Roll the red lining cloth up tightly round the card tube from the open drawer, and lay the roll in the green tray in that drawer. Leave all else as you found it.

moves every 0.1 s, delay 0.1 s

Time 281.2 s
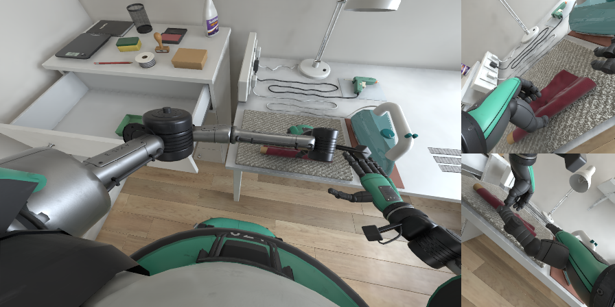C561 R596627286499593537497463593094t618539541i526644597m504653602r482645597l460623585e612552173 L562620319501600503477503403044t515483624i521424625m504424625r488424622l472421609e470568298

L488482516496501501500
L483484522494502501500
L480487525494503502500e482489510
L479487526494503502500e482488510
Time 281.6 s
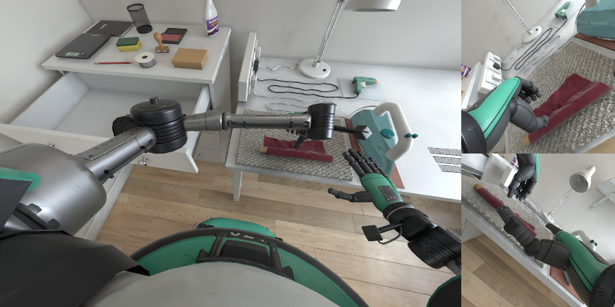C561 R596627286499593537497463593094t618539541i526644597m504653602r482645597l460623585e612552173 L557613325500600497475497403044t515483624i521424625m504424625r488424622l472421609e465565301

L479487526493502502500e484489508
L479487525493502502500
L485490518495502501500
L493495508
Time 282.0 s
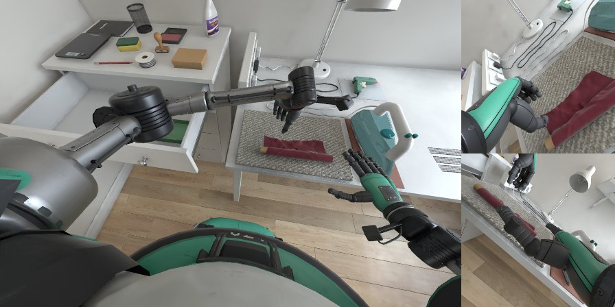C561 R596627286499593537497463593094t618539541i526644597m504653602r482645597l460623585e612552173 L547607337497599487471486405044t515483624i521424625m504424625r488424622l472421609e457560304

hold
hold
R500500499 L503501498
R499500492 L516505491501499500500
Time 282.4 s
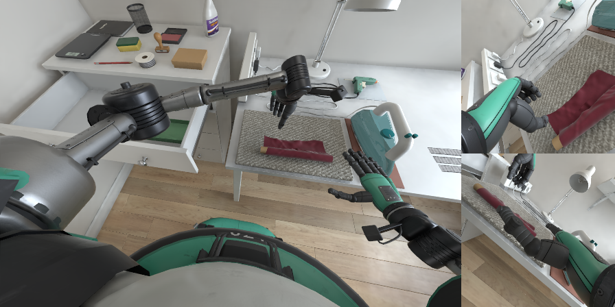C561 R596627286499593537497463593094t618539541i526644597m504653602r482645597l460623585e612552173 L547606338497599486470486406044t515483624i521424625m504424625r488424622l472421609e457560305

R498501484 L529508482501497500500
R497502481e482500481 L536509477501496500500e535500492
R497502481e476505479 L536509478502497500500e534491494
R498502484e475506480 L531507482502498500500e530485496
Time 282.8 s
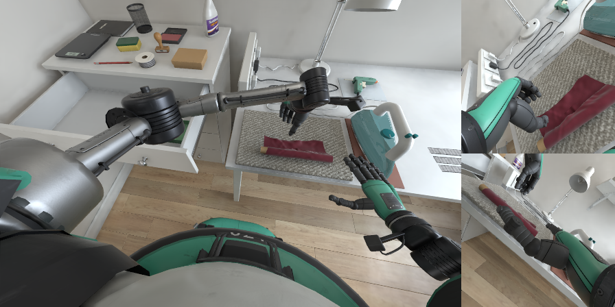C561 R595628280499593537497463593094t618539541i526644597m504653602r482645597l460623585e605552165 L559610330497599487474486404044t515483624i521424625m504424625r488424622l472421609e471559302

R498501487e477506484 L525507485501498499500e526488495
R498501489500500499500e479505487 L524506486501497499500e524495492
R499500493e487503492 L528507483501497499500e529500486
L532509480501497500500
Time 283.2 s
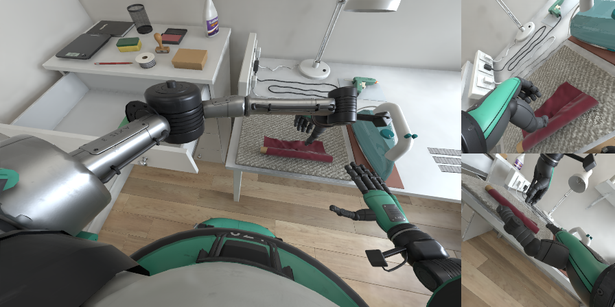C561 R594629274499593537497463593094t618539541i526644597m504653602r482645597l460623585e596554159 L571613323498599488478488403044t515483624i521424625m504424625r488424622l472421609e483556298

L528512483
L520516486
R499500500 L512518491
L507517494501500499500
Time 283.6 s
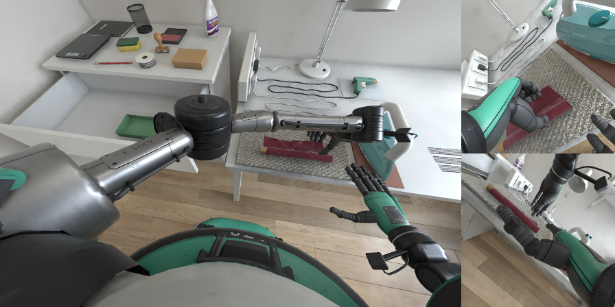C561 R594629274499593537497463593094t618539541i526644597m504653602r482645597l460623585e596554159 L581619317497599489480488403044t515483624i521424625m504424625r488424622l472421609e492558291

L503516496
L500514498500499500500
L499510496
L500505493
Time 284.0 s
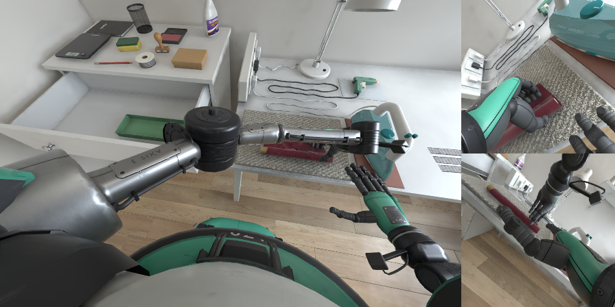C561 R594629274499593537497463593094t618539541i526644597m504653602r482645597l460623585e596554159 L583626315498599489481489403044t515483624i521424625m504424625r488424622l472421609e495560287

L499502492
L499501491
L499500494
L499499497
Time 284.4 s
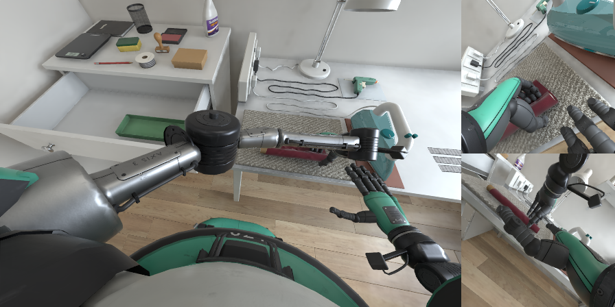C561 R594629274499593537497463593094t618539541i526644597m504653602r482645597l460623585e596554159 L583628311498599489481489402044t515483624i521424625m504424625r488424622l472421609e494562287

L500497501
L500494504
L499489506
L496485508
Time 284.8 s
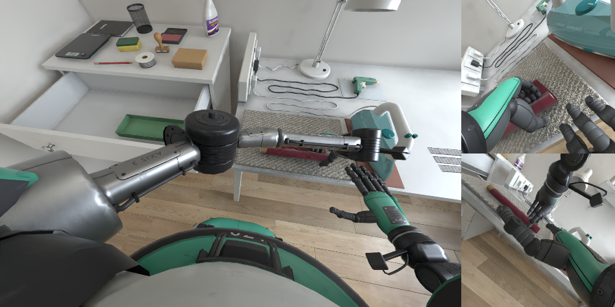C561 R594629274499593537497463593094t618539541i526644597m504653602r482645597l460623585e596554159 L583626312498599489481489402044t515483624i521424625m504424625r488424622l472421609e494561288

L493482510
L489481511
L481484511
L472489511
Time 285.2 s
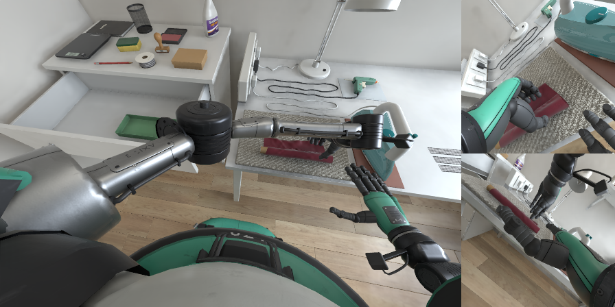C561 R594629274499593537497463593094t618539541i526644597m504653602r482645597l460623585e596554159 L579618316498599489481489402044t515483624i521424625m504424625r488424622l472421609e488559293

L466493512
L464494512
L463495512
L465495511
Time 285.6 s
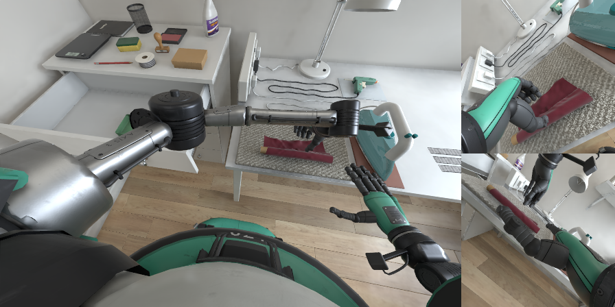C561 R594629274499593537497463593094t618539541i526644597m504653602r482645597l460623585e596554159 L564615322498599490481490402044t515483624i521424625m504424625r488424622l472421609e472561301

L478497507
L492499502
hold
hold
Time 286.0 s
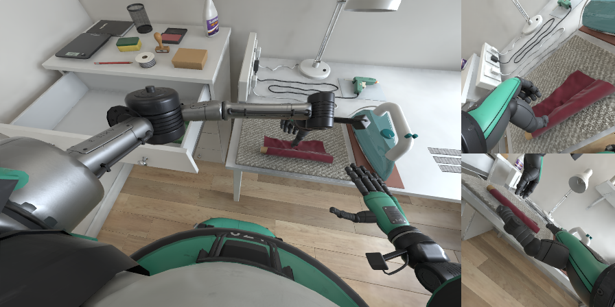C561 R594629274499593537497463593094t618539541i526644597m504653602r482645597l460623585e596554159 L556614324498599489481489402044t515483624i521424625m504424625r488424622l472421609e466561302

R488501508 L492502499499500500500
R476501516 L484504497499499500500
R470500519 L480505496499498500500
R470501519501500500500 L481505497498498500500e483501503
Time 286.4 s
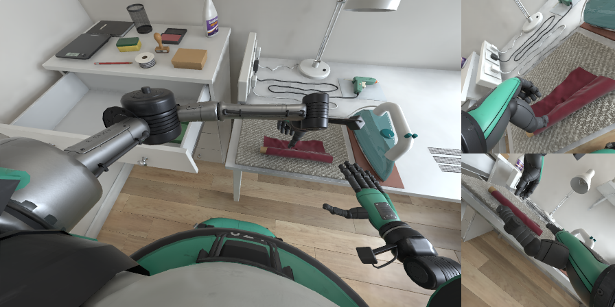C561 R588629278499593537497463593094t618539541i526644597m504653602r482645597l460623585e587566160 L552615323498599488482488402044t515483624i521424625m504424625r488424622l472421609e461562303

R469504519502500501500 L482506497
R468506520503500501500 L484506497499499501500
R467507520504500500500 L490508496499499501500
R466507519504500500500 L495511496
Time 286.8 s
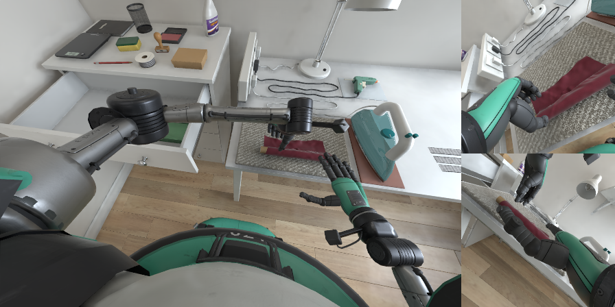C561 R574631287499591540497460591094t618539541i526644597m504653602r482645597l460623585e573580164 L544617322498599487484486402044t515483624i521424625m504424625r488424622l472421609e455563303

R466507519504499500500 L498512496
R468508519504499501500 L499512497
R474509517503500501500 L500511497
R481510515502500500500 L500510497
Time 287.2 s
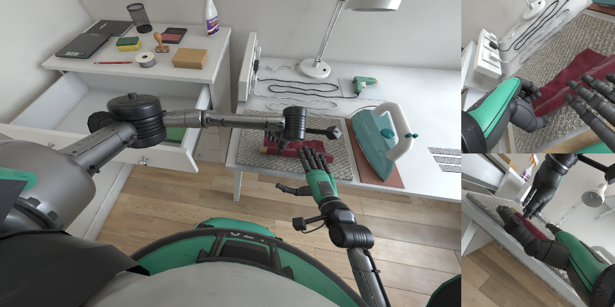C561 R560635296499589545496455589094t618539541i526644597m504653602r482645597l460623585e560588171 L544623320498599486484486402044t515483624i521424625m504424625r488424622l472421609e455566302

R490511511 L499508498
R498513507 L499506498
R501512504 L500505498
R501510502 L500504497
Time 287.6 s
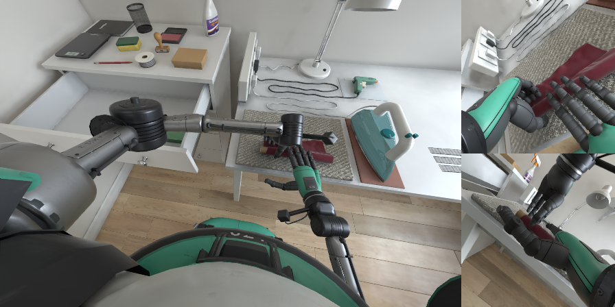C561 R556640300499589546496454589094t618539541i526644597m504653602r482645597l460623585e559591175 L543626319498599486484486402044t515483624i521424625m504424625r488424622l472421609e455567301

R500507500 L499502497
R500505499 L499500497
L500500498
hold
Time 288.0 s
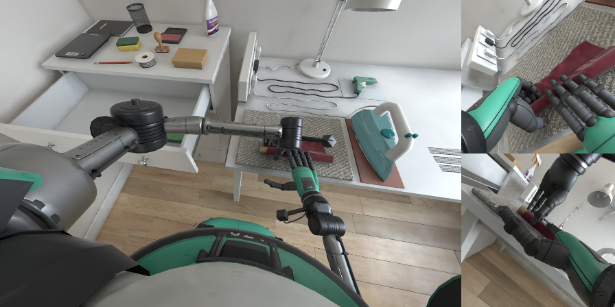C561 R556642301499588547496453588095t618539541i526645595m504653602r482645597l460624584e559592175 L543627318498599486484486402044t515483624i521424625m504424625r488424622l472421609e455567301

L500500500
hold
hold
R501502503499500501500 L500500502
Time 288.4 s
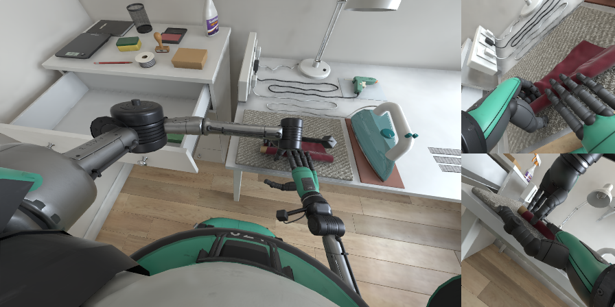C561 R556642301499588548496452588095t618539541i526646594m504653602r482646597l460624584e559591175 L543627318498599486484486402044t515483624i521424625m504424625r488424622l472421609e455568301

R501502507 L501500504
R501502508 L501499505
R501502508 L501499505
R501502508 L501499505
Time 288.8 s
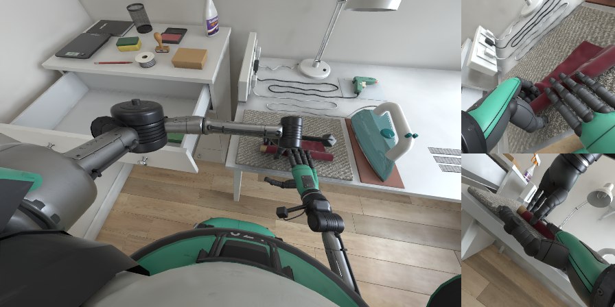C561 R557642304499588548497452588095t618539541i526645595m504653602r482646597l460625583e559593178 L543627319498599486484486402044t515483624i521424625m504424625r488424622l472421609e455567301

R502502509 L501500504
R502502509 L501500504
R501502508 L501500505e500496502
R501502508 L501499505
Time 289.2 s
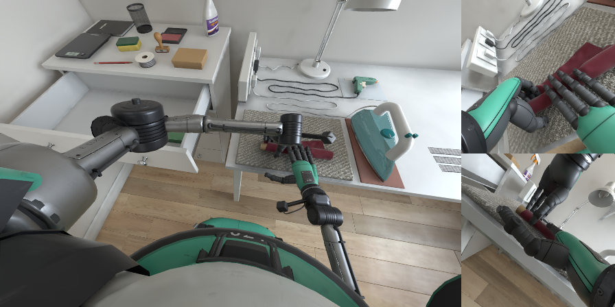C561 R557642308499588548496452588095t618539541i526645595m504653602r482645597l460625583e560596182 L544627321498599486484486402044t515483624i521424625m504424625r488424622l472421609e455566302

R501502508 L500499504
R501502508 L500499505
R501502508 L500499505
R501502505
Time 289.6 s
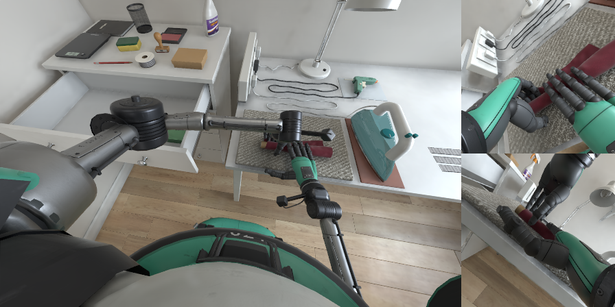C561 R558642311499588548496452588095t618539541i526645596m504653602r482645597l460625583e560597185 L544627323498599486484486402044t515483624i521424625m504424625r488424622l472421609e456566302

hold
L501500500
hold
L500498500
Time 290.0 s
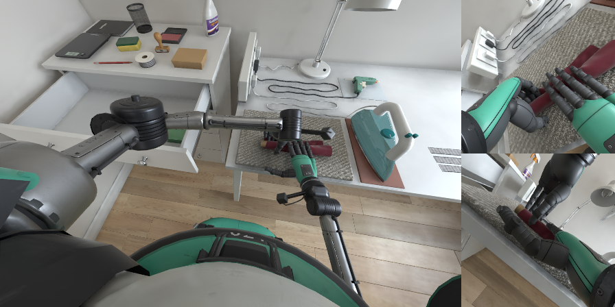C561 R558642312499588548496452588095t618539541i526645596m504653602r482645597l460624583e560598185 L544627324498599486484486402044t515483624i521424625m504424625r488424622l472421609e456566302

L500490502
L501480503
L504476502501501500500
L509477500503501499500
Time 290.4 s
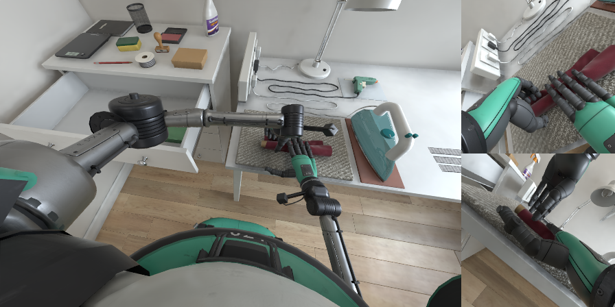C561 R558642312499588548496452588095t618539541i526645596m504653602r482645597l460624583e560598185 L544622324498599486484486402044t515483624i521424625m504424625r488424622l472421609e456564303

R499501495 L515479498506502499500
R499501491 L521482495507502498500e516491501
R498501488 L529489492505502497500e523494498
R498501487 L536495491502501496500e529498494
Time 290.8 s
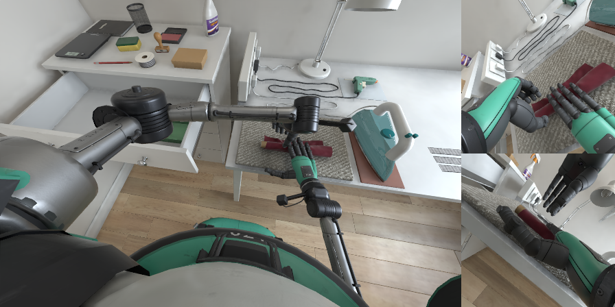C561 R558642310499588548497452588095t618539541i526645596m504653602r482645597l460624584e560596183 L552613324500600495481495402044t515483624i521424625m504424625r488424622l472421609e463561303

R498502486 L540499490500500496500e533501491
R498502486 L542499490500500495500e534501489
R498501486 L542500489499500495500e534500486
R498501486 L540500489499500495500e533499484
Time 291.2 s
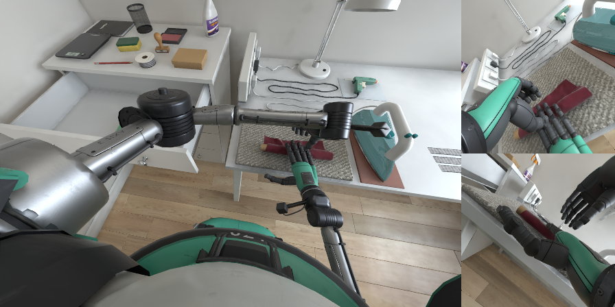C561 R557642304499588548496452588095t618539541i526645595m504653602r482645597l460625583e559593177 L570612319506600495480496402044t515483624i521424625m504424625r488424622l472421609e478560298

R498501486 L535506490500500496500e529501484
R498502487 L529513491500500497500e525503484
R499502492 L522519492
L516521493
